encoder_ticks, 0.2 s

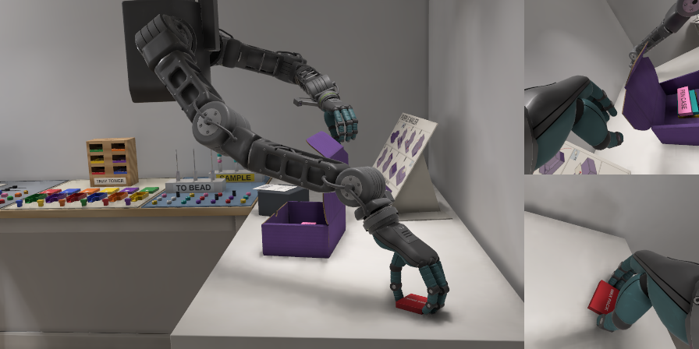R joints 35 34 3 37 19 -42 11, 601 -659 14, 0 0 -100, 80 -60 0, 55, tips 15 12 124, 21 81 125, 4 83 125, -12 81 122. L joints 73 44 -95 116 49 -20 25, 462 -37 227, 17 -38 -91, -38 82 -42, 29, tips 15 -25 125, 21 -69 125, 4 -68 125, -13 -69 121. Torso joints 514. Base. Camera 497 -1681 422, -15 97 -17, 99 15 -5
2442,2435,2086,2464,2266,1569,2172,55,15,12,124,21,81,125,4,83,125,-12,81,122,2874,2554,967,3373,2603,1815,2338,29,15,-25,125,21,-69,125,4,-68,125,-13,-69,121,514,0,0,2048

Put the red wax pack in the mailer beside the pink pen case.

2439,2434,2086,2464,2266,1567,2172,36,15,16,124,21,76,125,4,78,125,-12,76,122,2874,2555,967,3375,2603,1815,2338,29,15,-25,125,21,-69,125,3,-68,125,-13,-69,121,514,0,0,2048
